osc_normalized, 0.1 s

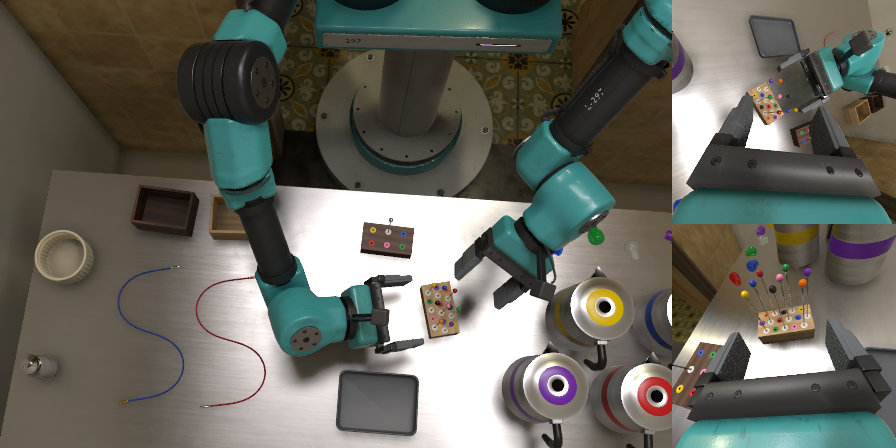R 700 -60 65, -17 92 -34, 98 19 0, 94. L 667 44 169, 51 -58 -63, -46 -80 37, 70. Camera 877 -163 1230, -27 -2 -96, -4 100 -1

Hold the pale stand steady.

[0.000, 0.001, 0.000, 0.000, 0.000, 0.000, -1.00, 0.000, 0.001, 0.000, 0.000, 0.000, 0.000, -0.49]
